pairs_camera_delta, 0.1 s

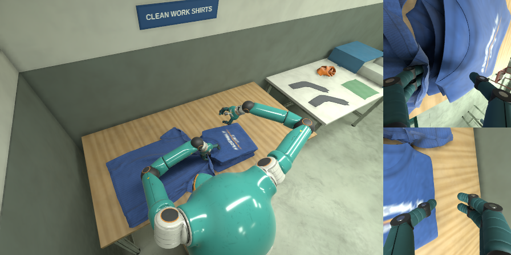R 216 -69 1245, -48 21 85, -26 -96 9, 40, tips 0 -29 145, 12 28 146, -12 28 146. L 138 169 1188, 46 35 82, 76 -63 -15, 85, tips 0 52 146, 12 -49 146, -12 -50 146. Base. Camera 1099, 4 -64 -76

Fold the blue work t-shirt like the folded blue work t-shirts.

R: position x=-12 y=+2 z=+0 rotation rx=-2.6 ry=+1.6 rz=+4.4 thumb thumb_x=+0 thumb_y=+1 thumb_z=+0 index index_x=+0 index_y=+0 index_z=+0 middle middle_x=+0 middle_y=+0 middle_z=+0 | L: position x=-2 y=+1 z=+0 grip=-8 thumb thumb_x=+0 thumb_y=-3 thumb_z=+0 index index_x=+0 index_y=+6 index_z=+0 middle middle_x=+0 middle_y=+5 middle_z=+0 | base forward=+0 left=+0 turn_left=+0.0
